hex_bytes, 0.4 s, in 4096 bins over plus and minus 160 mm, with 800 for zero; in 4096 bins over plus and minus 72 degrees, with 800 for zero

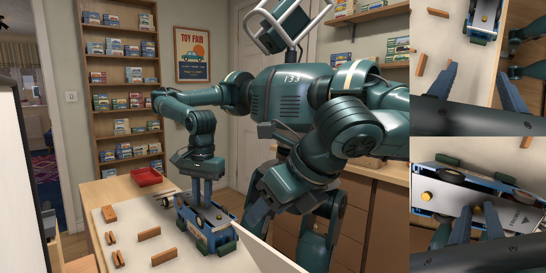R -12 293 562, -1 100 0, -89 -1 46, 20. L 107 223 379, -32 82 47, 84 1 54, 60. Base. Camera 390, 0 21 98, 100 2 0

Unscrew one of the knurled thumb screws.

8028067FD8067F9D5CD07800800800800800800739800800800
